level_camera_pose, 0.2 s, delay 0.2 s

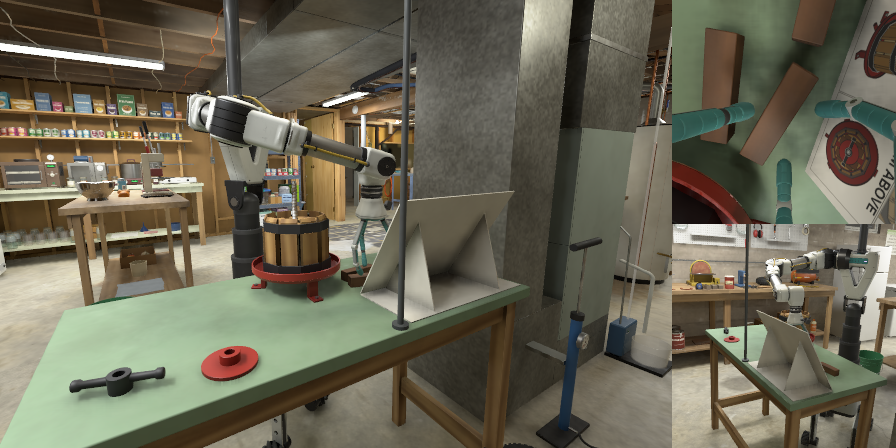R 93 289 904, -1 100 5, 29 5 -96, 64, tips 0 -38 200, 34 20 200, -34 20 200. Base. Camera 342, 0 18 98, 100 1 0
R523572476499600505529505404064t500500500i500500500m500500500 B500500500

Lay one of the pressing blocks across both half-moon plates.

R523573476499600505529505404059t500501499i497498499m502498499
